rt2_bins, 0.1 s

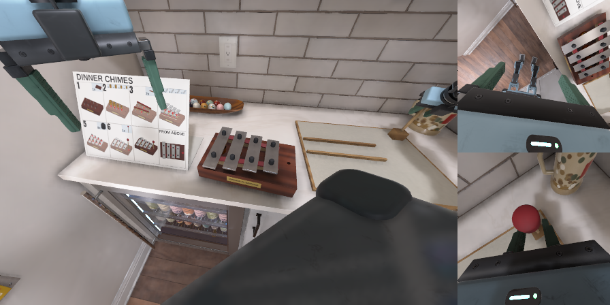R 243 -929 138, 32 -56 -76, -87 -49 0, 34. L 432 -5 318, 0 0 -100, 0 -100 0, 110. Base. Camera 167 -41 437, 61 -36 -71, -51 -86 0

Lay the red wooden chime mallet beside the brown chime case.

0 128 128 127 128 128 128 177 128 128 128 128 128 128 0 128 128 128
